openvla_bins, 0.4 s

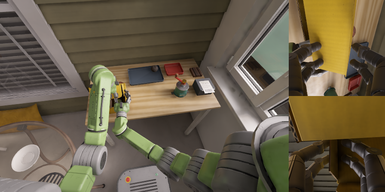R -144 -20 824, -7 -82 57, -100 2 -9, 19, tips 18 -19 146, 18 16 147, -18 16 146, -18 -18 146. L -186 -43 746, -6 13 99, -13 -98 12, 57, tips 18 36 147, 18 -37 147, -18 -35 146, -18 36 146. Base. Camera 810, 0 -57 -82

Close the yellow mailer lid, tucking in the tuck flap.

132 159 106 127 129 127 38 128 130 128 128 128 128 128 128 128 128 129 128 129 128 121 121 128 128 110 128 128 128 128 129 128 128 128 128 128 128 128 128 128 128
